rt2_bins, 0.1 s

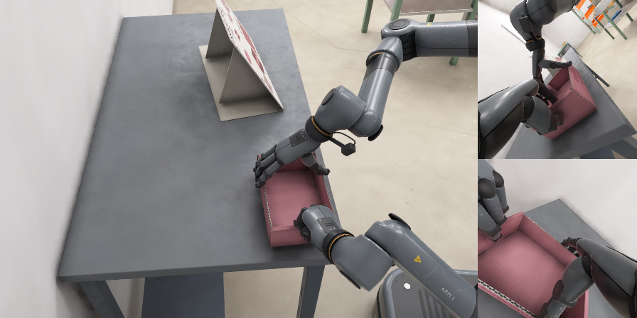R 593 -22 55, -4 -1 -100, 98 20 -4, 96, tips 17 -34 110, 32 129 110, 6 127 118, -20 128 112. L 557 127 48, 33 -27 -90, -28 89 -37, 0, tips 17 -41 122, 25 -60 123, 6 -45 63, -14 -42 57. Base. Camera 632 671 845, 9 -69 -72, -100 -9 -3

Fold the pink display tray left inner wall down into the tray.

0 128 128 128 128 128 128 0 128 128 128 128 128 128 128 128 128 128 128 128 128 128 129 122 127 127 255 128 130 129 128 126 130 128 128 128 128 128 128 128 128 128
